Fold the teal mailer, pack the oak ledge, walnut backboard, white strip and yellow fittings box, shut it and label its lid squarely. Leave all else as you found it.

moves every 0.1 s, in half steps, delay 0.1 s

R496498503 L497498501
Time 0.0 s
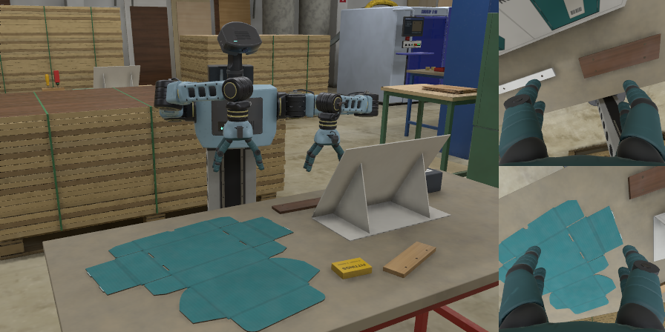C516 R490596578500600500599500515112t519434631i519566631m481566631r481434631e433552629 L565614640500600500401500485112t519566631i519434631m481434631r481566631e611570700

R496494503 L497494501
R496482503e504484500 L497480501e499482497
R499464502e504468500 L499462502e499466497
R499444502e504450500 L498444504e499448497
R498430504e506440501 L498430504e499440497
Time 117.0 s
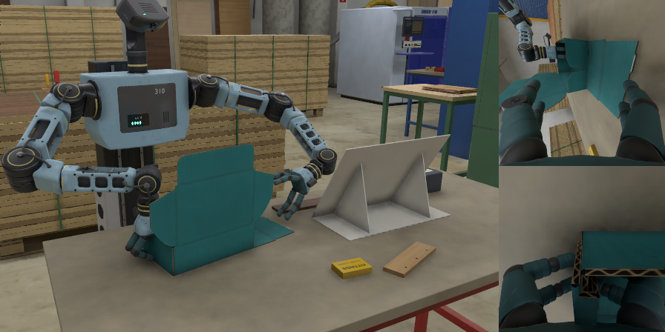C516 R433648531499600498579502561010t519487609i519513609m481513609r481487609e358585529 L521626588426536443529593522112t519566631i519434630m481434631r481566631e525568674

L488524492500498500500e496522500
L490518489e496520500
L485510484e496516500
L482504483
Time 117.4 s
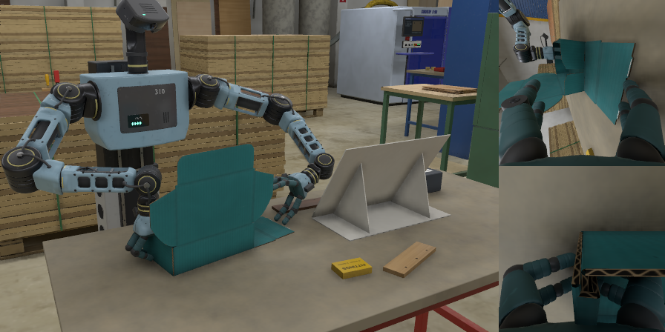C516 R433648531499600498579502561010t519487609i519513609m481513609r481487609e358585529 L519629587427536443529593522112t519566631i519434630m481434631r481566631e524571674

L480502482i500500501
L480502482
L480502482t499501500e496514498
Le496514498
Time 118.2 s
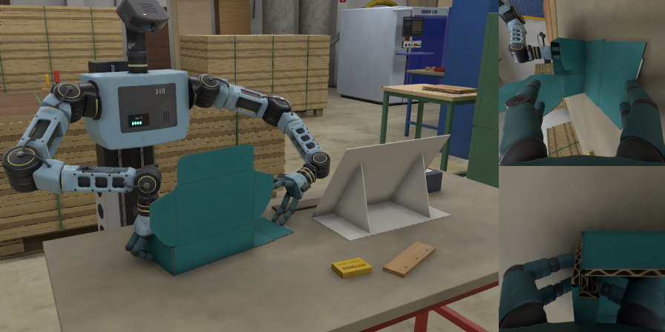C516 R433648531499600498579502561010t519487609i519513609m481513609r481487609e358585529 L516628585428539443531592524112t518569630i519434631m481434631r481569630e523572675

L486464487r500495503
L484462486t500492503r500492503e498500510
L481462484t500490504r500491504
L478466481t500489504r500490504
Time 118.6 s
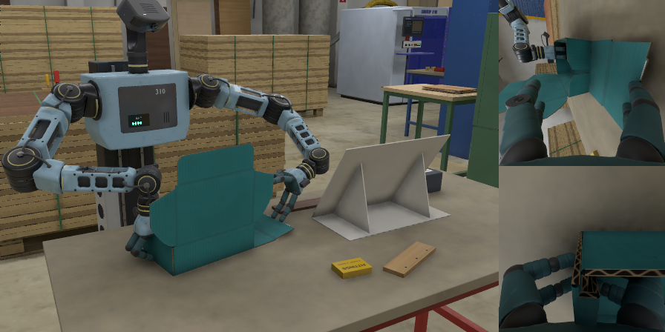C516 R433648531499600498579502561010t519487609i519513609m481513609r481487609e358585529 L515624584428539443531592524112t518572629i519434631m481434631r481572629e523570677

L474466479t500488504r500489504
L472470476t500488504r500489504
L470472475t500488505r500489504
L467474471t500489504
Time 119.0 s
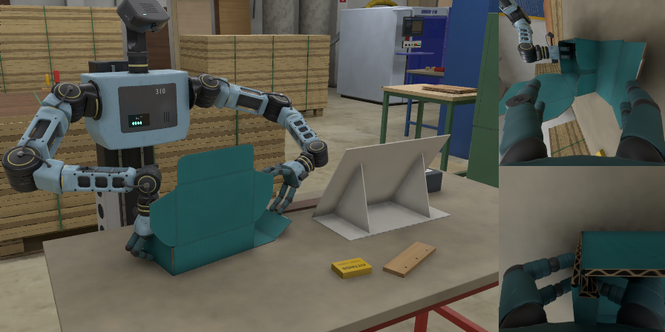C516 R433648531499600498579502561010t519487609i519513609m481513609r481487609e358585529 L513617583428540443532592524112t518567630i519434631m481434631r481567631e523569679

L467476471
L480474482r500498501
L501472498t500498501r500504499
L528490520t500503499r500507498
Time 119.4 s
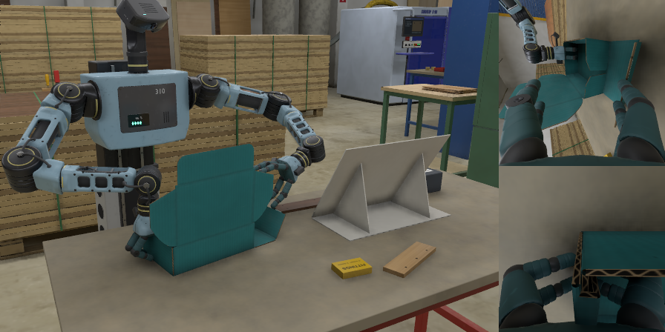C516 R433648531499600498579502561010t519487609i519513609m481513609r481487609e358585529 L510613580427539443531592524108t519558634i519434631m481434631r481559634e524568678

R495528497 L547518535t500507498r500506498
Ri500496498 L548548534t500507497r500504498
L538564527t500505498
L525574516t500503499
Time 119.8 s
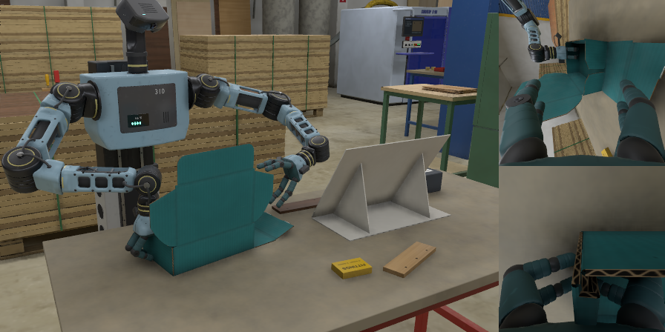C516 R433648531499600498579502561010t519487609i519513609m481513609r481487609e358585529 L515614585427536442529593522112t519563632i519434631m481434631r481565632e523568680

L515574509
L507564503
L504548500
L503528499
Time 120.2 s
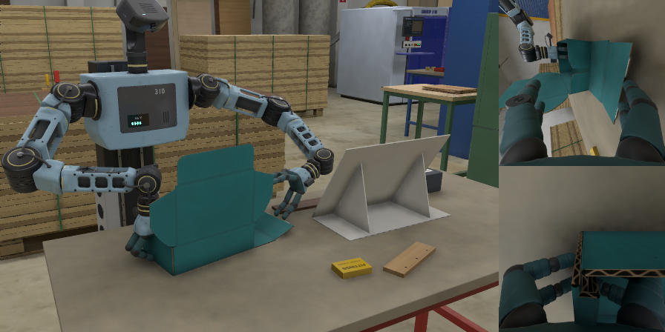C516 R433648531499600498579502561010t519487609i519513609m481513609r481487609e358585529 L519626587426536442528593522112t519566631i519434631m481434631r481566631e522574676

hold
hold
hold
hold
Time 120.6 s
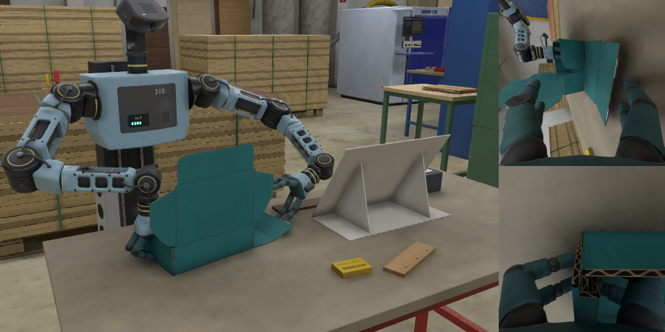C516 R433648531499600498579502561010t519487609i519513609m481513609r481487609e358585529 L519629588427536442529593522112t519566631i519434631m481434631r481566631e522575676

L487500485499500502500
L472500474498500504500
L451500459497500507500e493528492
L436500448494500508500e489534490
L425500438493500510500e484546486
